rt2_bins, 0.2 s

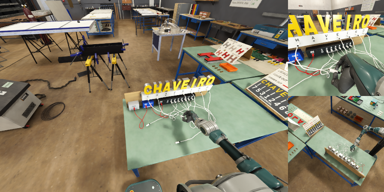R 470 -402 134, 41 44 -80, 78 -63 6, 1, tips 17 34 107, 19 56 109, 6 44 65, -10 43 58, -22 41 53. Base. Head -11 46. Camera 129 -23 795, 68 -14 -72, -20 -98 0

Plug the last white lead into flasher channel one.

0 147 130 132 126 126 100 255 128 128 128 128 128 128 128 128 127 128 128 127 129 128 127 128 128 128 128 128
